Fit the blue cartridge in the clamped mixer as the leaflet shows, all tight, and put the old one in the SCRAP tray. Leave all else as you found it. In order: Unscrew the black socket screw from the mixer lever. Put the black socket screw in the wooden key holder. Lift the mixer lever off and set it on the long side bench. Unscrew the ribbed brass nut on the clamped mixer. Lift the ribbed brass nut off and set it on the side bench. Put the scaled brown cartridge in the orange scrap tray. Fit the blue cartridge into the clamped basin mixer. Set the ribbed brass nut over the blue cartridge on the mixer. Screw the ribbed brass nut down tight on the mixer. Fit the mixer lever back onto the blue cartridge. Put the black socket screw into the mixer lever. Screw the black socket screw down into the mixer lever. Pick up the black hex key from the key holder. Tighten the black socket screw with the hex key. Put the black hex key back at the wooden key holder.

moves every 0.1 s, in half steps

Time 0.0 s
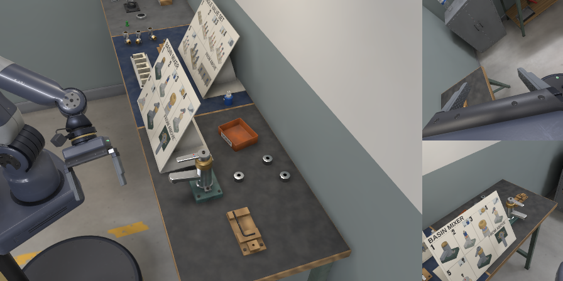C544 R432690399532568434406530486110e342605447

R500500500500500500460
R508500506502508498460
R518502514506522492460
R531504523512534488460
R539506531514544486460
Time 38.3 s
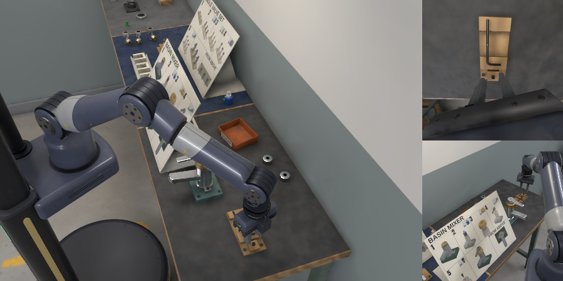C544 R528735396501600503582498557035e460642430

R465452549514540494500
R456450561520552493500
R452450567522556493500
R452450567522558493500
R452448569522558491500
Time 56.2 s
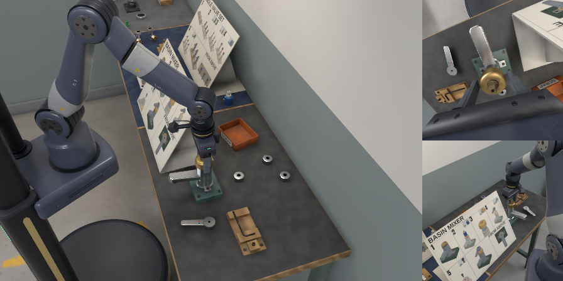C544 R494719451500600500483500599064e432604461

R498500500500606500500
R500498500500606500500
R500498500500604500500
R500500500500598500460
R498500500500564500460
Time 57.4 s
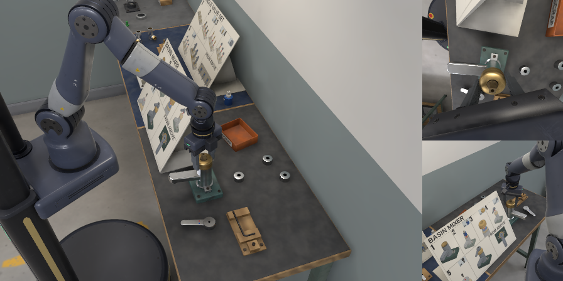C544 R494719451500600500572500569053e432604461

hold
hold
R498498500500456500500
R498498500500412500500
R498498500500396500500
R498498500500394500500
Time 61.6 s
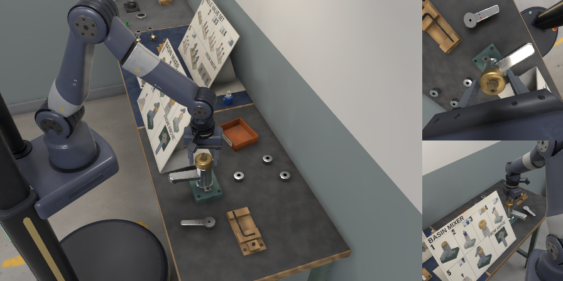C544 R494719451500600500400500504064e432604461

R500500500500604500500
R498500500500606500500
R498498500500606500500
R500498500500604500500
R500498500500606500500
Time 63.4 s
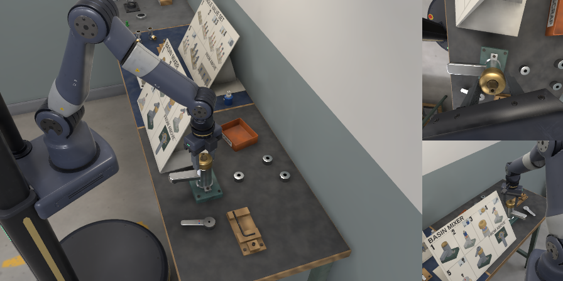C544 R494719451500600500573500568053e432604461

R498498500500456500500
R498498500500412500500
R498498500500396500500
R498498500500394500500
R498498500500394500500
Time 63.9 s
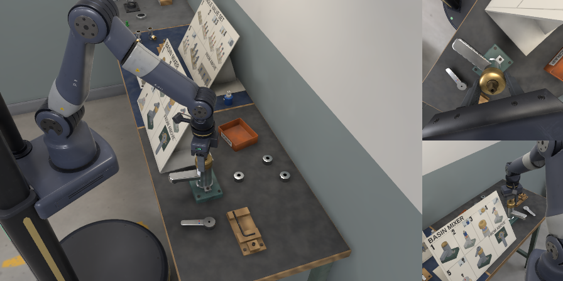C544 R494719451500600500521500598053e432604461

R498498500500392500500
R498498500500394500500
R498498500500394500500
R498498500500394500500
R498498500500392500500
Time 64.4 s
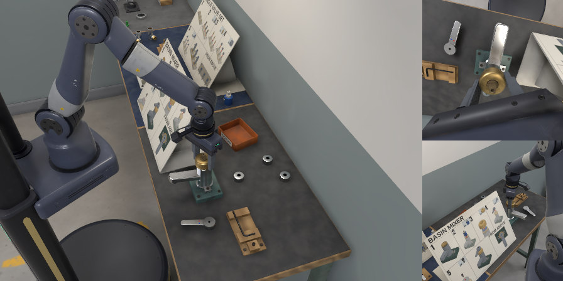C544 R494719451500600500422500563053e432604461

R500498498500396500500
R500498498500394500500
R500498498500394500500
R500498498500394500500
R500498500500394498500
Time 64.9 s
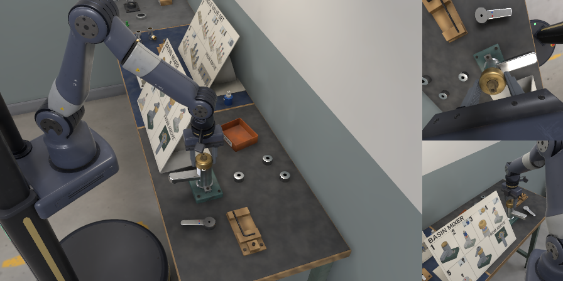C544 R494719451499600500404499471053e432604461

R500498500500392498500
R500498500500394500500
R500498498502400500511
R500498498502438500500
hold
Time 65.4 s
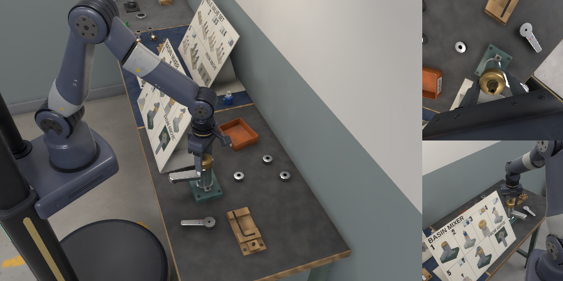C544 R494719450499600500460500408062e432604461

hold
hold
hold
hold
R498500502500544500500
R498500502500588500500
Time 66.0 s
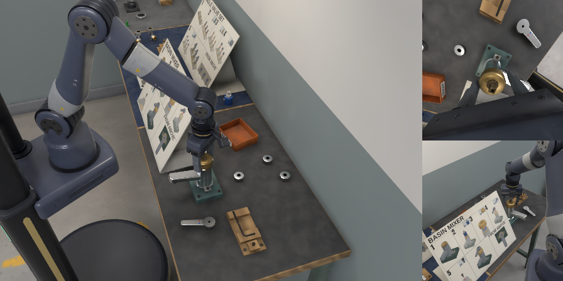C544 R494719451499600500449500414064e432604461

R500500500498602500500
R500498500498606500500
R500498500500604500500
R498500500500606500500
R498500500500606500500
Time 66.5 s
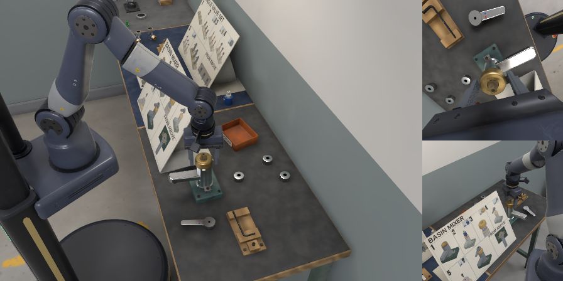C544 R494719451500600500400500504064e432604461

R498500500500606500500
R500498500500604500500
R500498500500606500500
R498500500500606500500
R498500500500606500500
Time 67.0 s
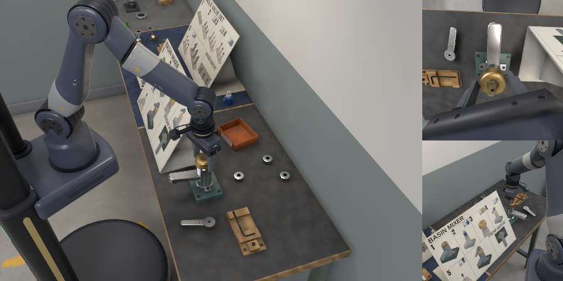C544 R494719451500600500440500580064e431604461

R500500500500606500500
R500498500500604500500
R498498500502606500500
R498498500502606500500
R500500500500606500500
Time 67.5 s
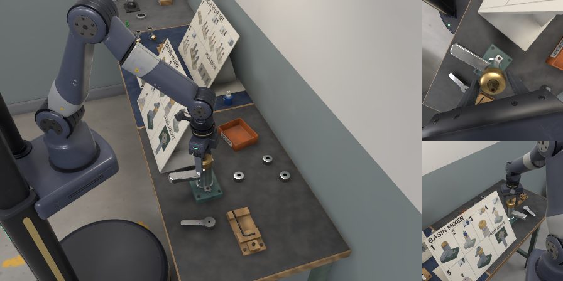C544 R494719451500600500534500594064e431604461

R500500500500598500460
R498500500500564500460
R498500500500524500460
R498500500500504500490
R498500500500500500490
R498500500500500500490
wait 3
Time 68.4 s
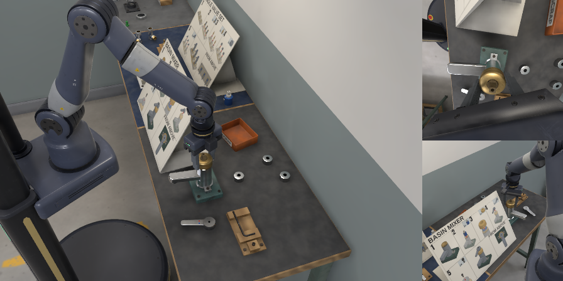C544 R494719451500600500574500568053e431604461

R498500500500456500500
R498498500500412500500
R498498500500396500500
R498498500500392500500
R498498500500394500500
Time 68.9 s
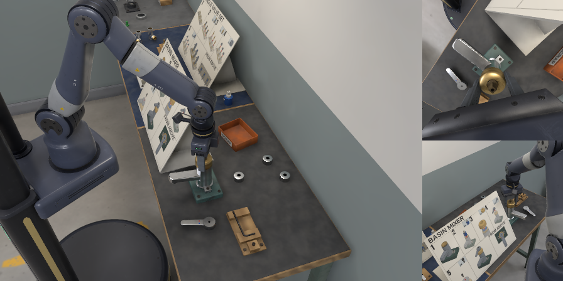C544 R494719451500600500511500599053e431604461

R498498500500394500500
R498498500500394500500
R498498500500394500500
R498498500500394500500
R498498498500392498500
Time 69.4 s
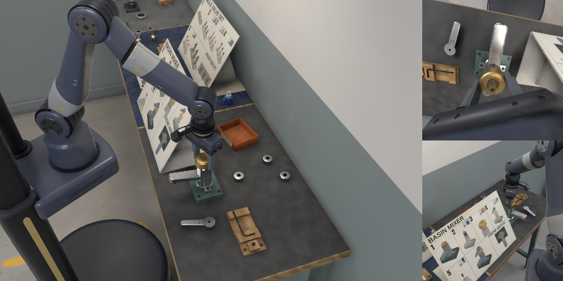C544 R494719451500600500424500565053e432604461

R498498498500392498500
R498500498500394500500
R500500498500392500500
R500500498500394498500
R500500498500396498500
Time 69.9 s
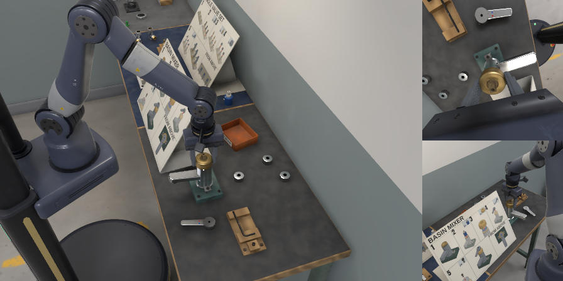C544 R494719451499600500404500471053e432604461

R500500498500394498500
R500500498500394498500
R500500498500402498512
R500500498500440498500
R500500500502478500500
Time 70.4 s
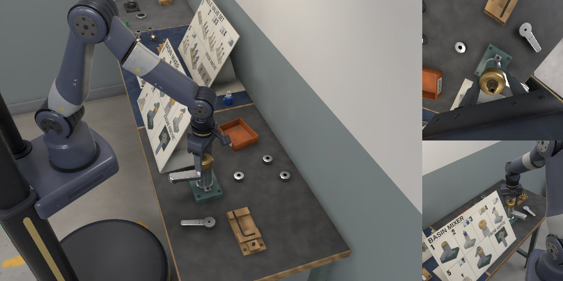C544 R494719451500600499459499409063e432604461

hold
R500498500
hold
hold
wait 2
R498500500500544500500
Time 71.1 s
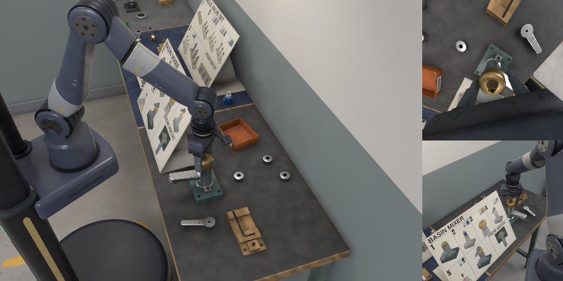C544 R494719451499600500457500410065e432604461

R498500500498588500500
R500500500498604500500
R500498502500606500500
R500498500500606500500
R498500500500606500500
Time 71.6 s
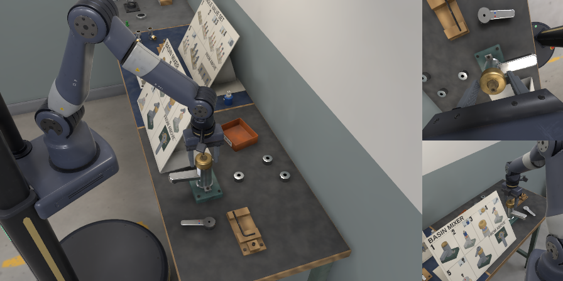C544 R494718451500600500403500476065e432604461

R498500500500604500500
R498500500500608500500
R500498500500606500500
R500500500500606500500
R500500500500606500500
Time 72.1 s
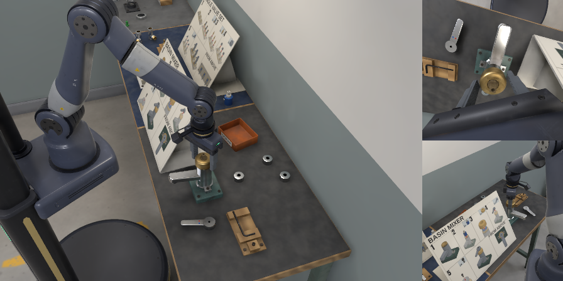C544 R494719451500600500433500574065e431604461

R498500500500608500500
R498498500500606500500
R498498500500604500500
R500500500500604500500
R500500500502606500500
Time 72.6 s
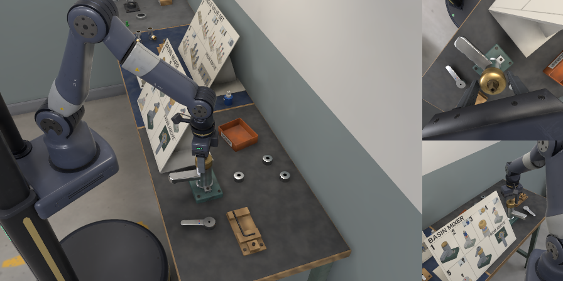C544 R494719451500600500525500597065e431604461

R500498500502606500500
R498498500500596500460
R498500502500562500460
R498500502500524500460
R500500500500504500460
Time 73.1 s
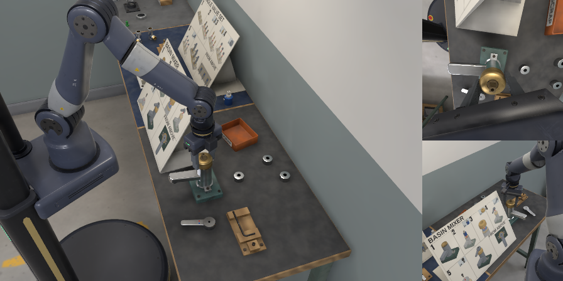C544 R494719451500600500574500567053e431603461

R500500500500500500490
R500500500500500500490
R500500500500500500490
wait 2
R500500500500456500500
R500500500500412500500
R498500500500394500500
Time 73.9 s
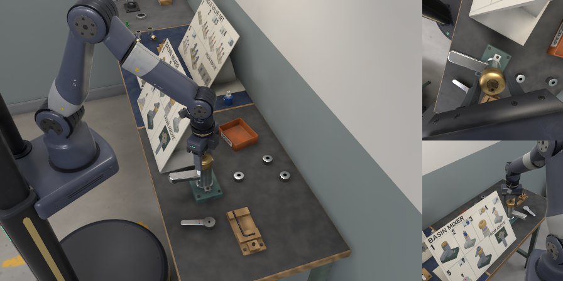C544 R494718451500600500541500591053e431604461

R498500500500394500500
R498500500500394500500
R498500500500394500500
R498500500500392500500
R500500500500394500500
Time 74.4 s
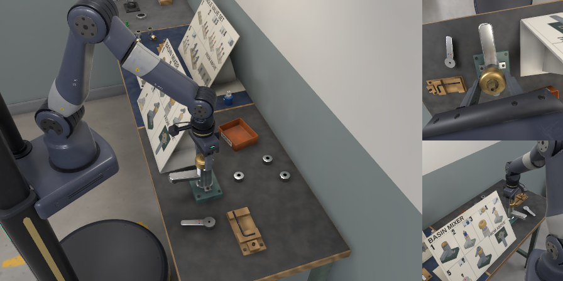C544 R494718451500600500446500584053e431604461

R500500500500392500500
R500500500500394498500
R500500500500392498500
R500500500500396500500
R500500498500394500500
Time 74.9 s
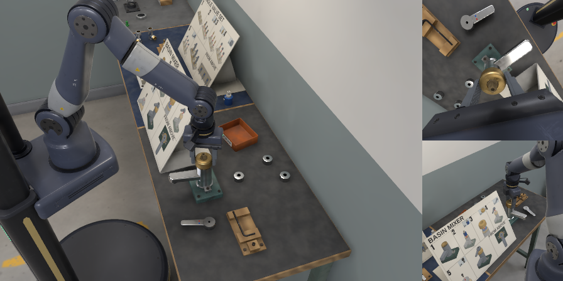C544 R494718451500600500400500502053e432604461

R500500498500392498500
R500500498500392498500
R500500500500392500500
R500500500500396500500
R500500500502402498511
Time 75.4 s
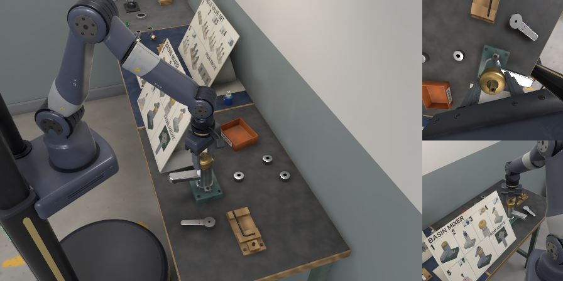C544 R494718451500600500443499418053e431604461

R500500500502438500500
R498500500500478500500
hold
R500498500
hold
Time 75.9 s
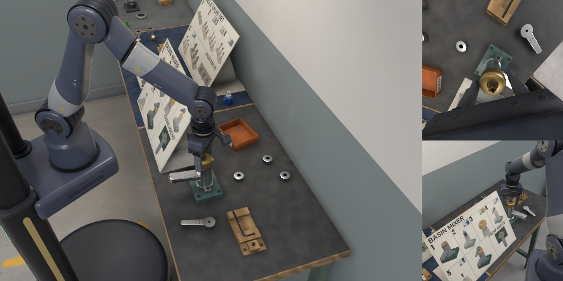C544 R494718451500600500460500408064e431604461

hold
R498500500500544500500
R498500500500588500500
R498498500500604500500
R498498500500606500500
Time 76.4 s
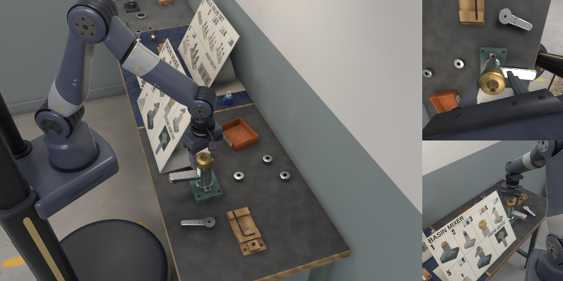C544 R494718451500600500414500449064e431604461

R498500500500606500500
R500500500500606500500
R500500500500606500500
R500500500500606500500
R498500500500604502500
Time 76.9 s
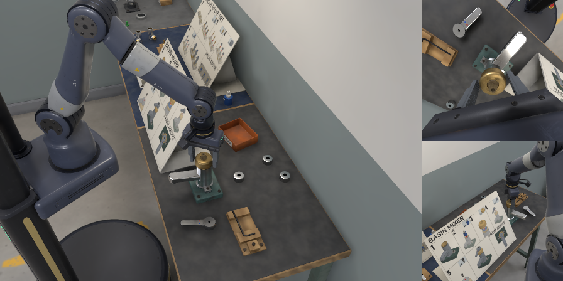C544 R494718451500600500410500544064e431603461

R498498500500606502500
R500498500500606500500
R500498500500606500500
R498500500500606500500
R498500500500606500500
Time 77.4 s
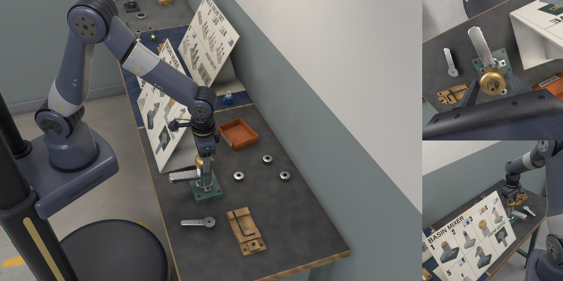C544 R494718451500600500487500599064e431604461

R500500500500604500500
R500498500500606500500
R498500500500606500500
R498500500500596500460
R500500500500562500460
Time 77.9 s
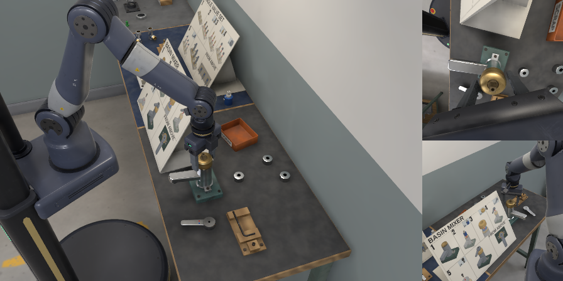C544 R494718450500600500571500570060e431604461

R500498500500524500460
R498498502500504500460
R498498500500500500490
R498498500500500500490
R498498500500500500490
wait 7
R498498500500454500500
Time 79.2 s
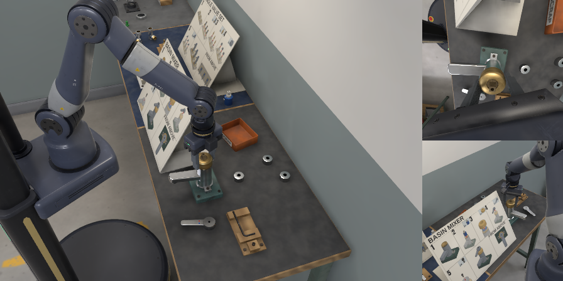C544 R494718451500600500575500567053e431604461

R498496500500410500500
R498496500500396500500
R496496500500394500500
R496496500500392500500
R496496500500394500500
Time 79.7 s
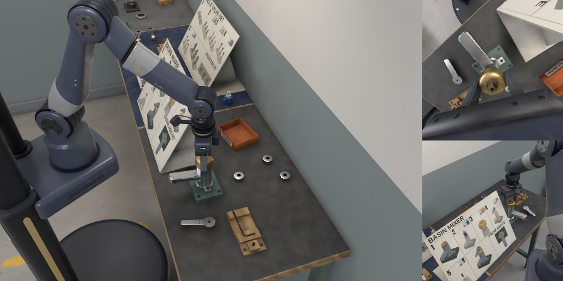C544 R494718451500600500491500600053e431604461

R496496500500394500500
R496496498500392500500
R496496498500392500500
R498496498500392500500
R498496498500394500500
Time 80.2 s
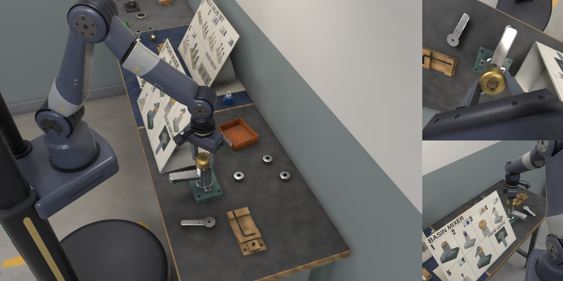C544 R494718451500600500417500555053e431603461

R498498498500402500500
R498498498500438500500
R498500498500476500500
hold
hold
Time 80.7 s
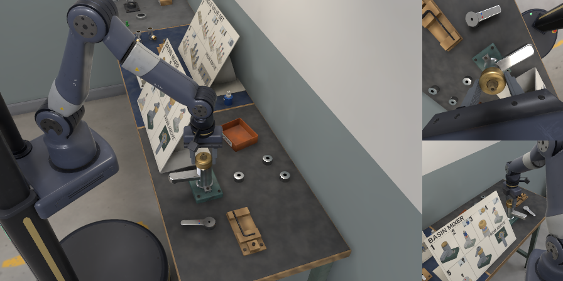C544 R494718451500600500400500500053e431603461

R498478498
R498456498
R498446500
R500446500500502500500
R504446500500506500500
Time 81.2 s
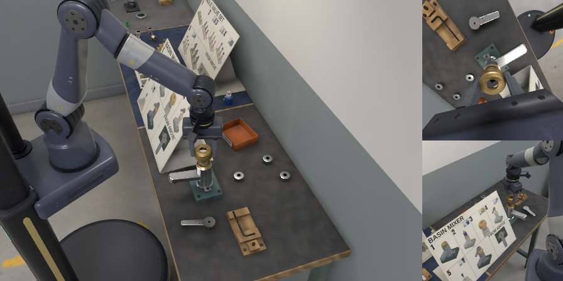C544 R494710451500600500400500501053e426601462

R510450498500514500500
R524472495500532500500
R536498493500552500500
R546522493500566500500
R550536493500570500500
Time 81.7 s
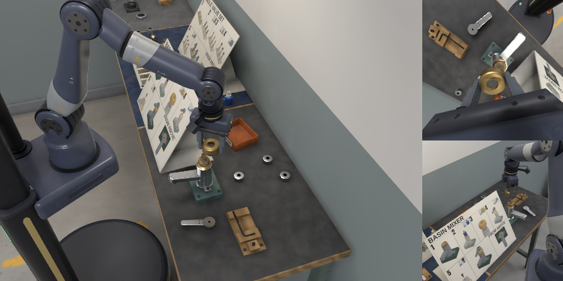C544 R500703449500600500405500530053e429602461

R552544493500574500500
R552546491500574500500
R552544491500574498500
R552542491500574498500
R550542491500572500500
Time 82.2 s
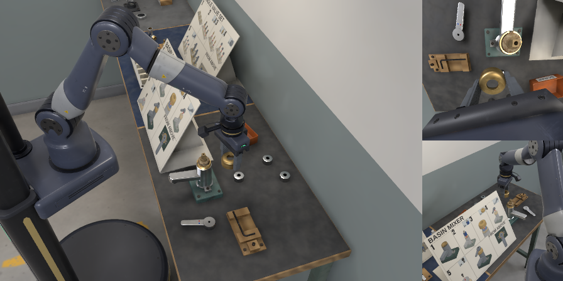C544 R516716447500600500452500588053e445613459

R550542491500572500500
R552544491500574498500
R552542491500572498500
R552544491500574500500
R548544493500572500500
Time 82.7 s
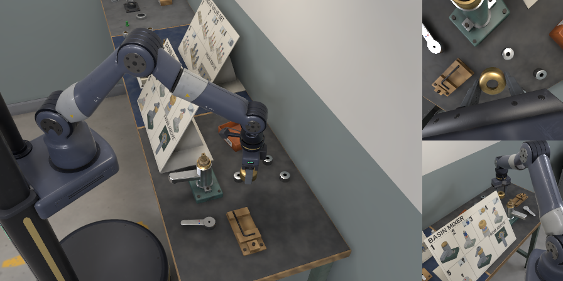C544 R530728445500600500517500598053e458626456

R542546493500562498500
R532546495500546498500
R518548498500528500500
R508550498500516500500
R502544500
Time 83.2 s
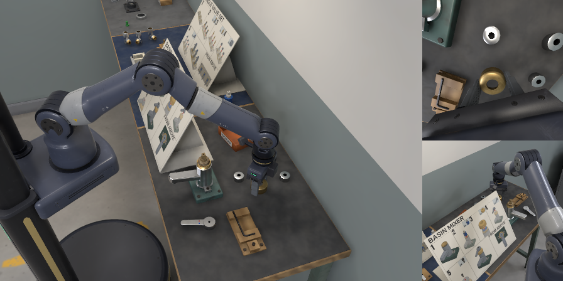C544 R538742443500600500553500585053e466639455

R498538500
R498522500
R498510500
hold
hold
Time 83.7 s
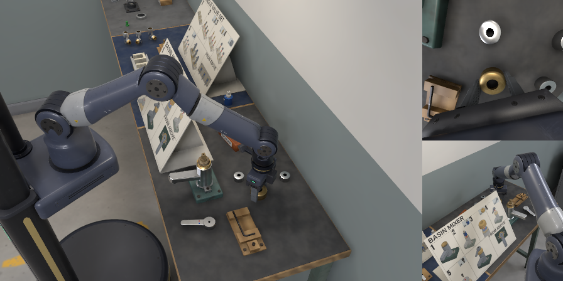C544 R538748443500600500554500584053e468642455

hold
R498498500500500500511
hold
hold
hold
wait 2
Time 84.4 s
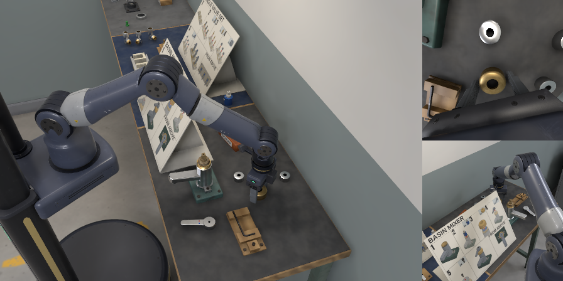C544 R538748443500600500554500584064e468642455

R498480500
R498462500
R498452500
R498452500
R498454500
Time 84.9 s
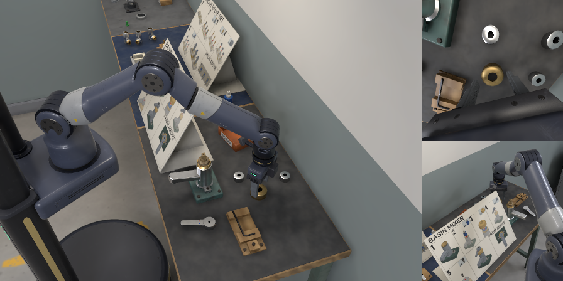C544 R538740443500600500554500584064e466637455

R498452500
R496452502500502500500
R496454502
R494456502500504500500
R492454502502508500500
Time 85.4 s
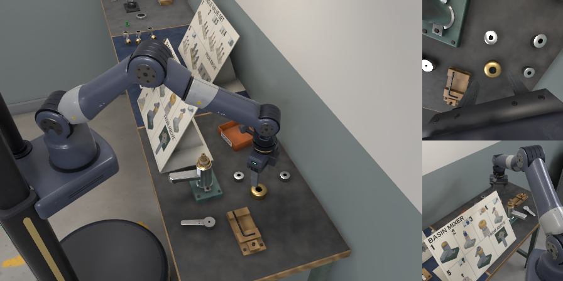C544 R537728444500600500555500584064e462631456

R486454502506516500500
R482458502506522500488
R476460505508528500500
R470460509512536500500
R462462509516548500500
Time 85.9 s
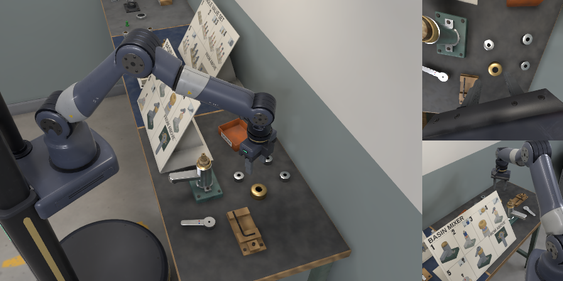C544 R532716445501600507573494568052e455623455

R456468511518558500500
R452472511520562499500
R452478511520562497500
R452482511520564497500
R452486511520562499500
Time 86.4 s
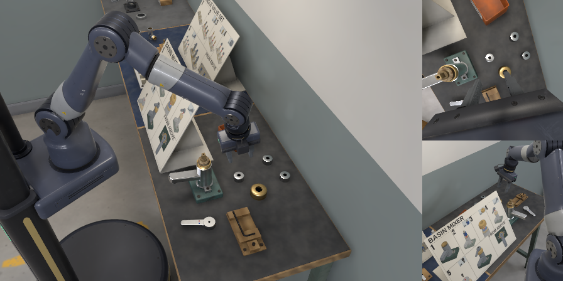C544 R520709448512597522598485516052e442611454

R452486509520564499500
R454484509520564499500
R454484509520564499500
R454486509520562499500
R454486507520562499500
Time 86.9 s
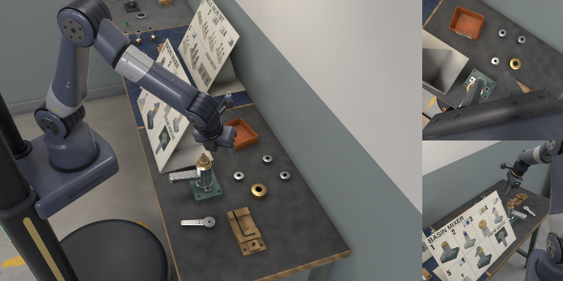C544 R508705450528592528588487455052e426602455

R456486507518562500500
R456488507520562499500
R458494505518558500500
R466510503514548500500
R476526503510534500500
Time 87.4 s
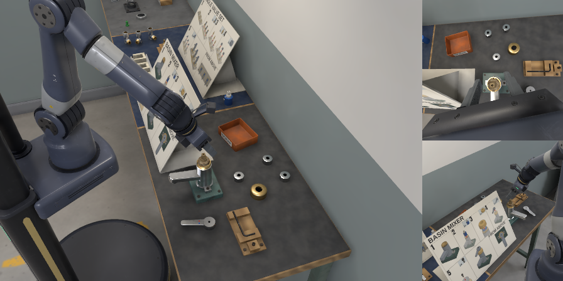C544 R497704451543587523552497414052e413596459

R488538502506518500500
R494544500
R500544500
R500538500500500500460
R500522502500500500460
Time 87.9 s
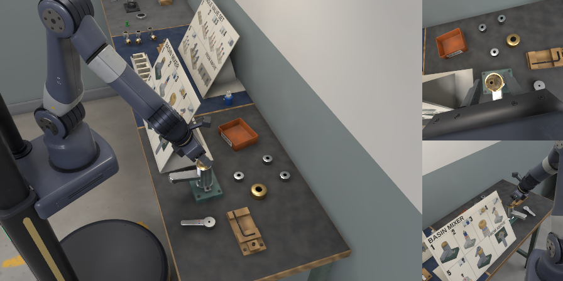C544 R495715451545587522545500411049e419598457

R500508500500500500460
R498500500500500500460
hold
R500500500
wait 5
R502502500
hold
